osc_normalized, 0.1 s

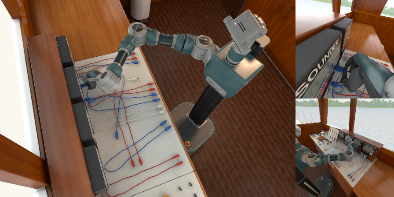R 610 -423 993, 42 -17 -89, -36 -93 0, 0, tips 17 38 105, 19 53 106, 6 43 71, -10 40 63, -21 39 57. Base. Camera 810 166 1985, -36 -30 -89, -76 65 8

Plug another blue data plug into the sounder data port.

[0.011, 0.003, 0.001, -0.006, -0.009, -0.019, 1.00, 0.000, 0.000, 0.000, 0.000, 0.000, 0.000, 0.000, 0.000, 0.000, 0.000, 0.000, 0.000, 0.000, 0.000, 0.000, -0.002, 0.001, -0.001]
